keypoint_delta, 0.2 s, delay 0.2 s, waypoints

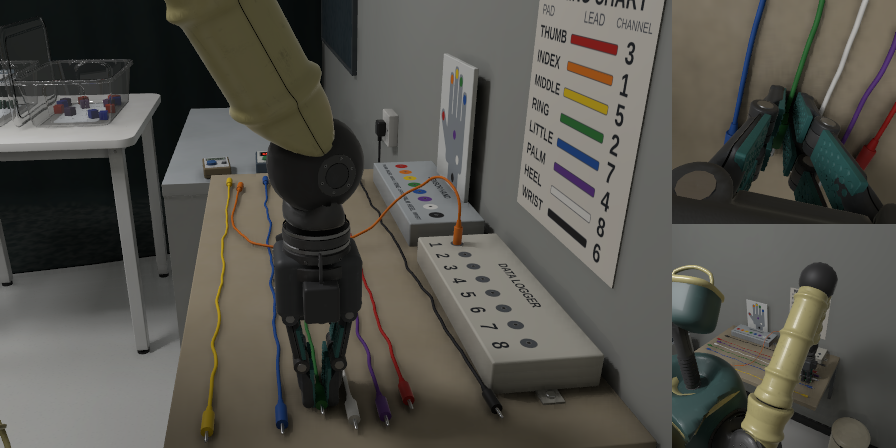R -19 402 555, 0 100 0, 99 0 12, 10. Base. Camera 1219, 0 38 92, 100 0 0

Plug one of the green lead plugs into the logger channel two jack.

R500495499509501503490501500
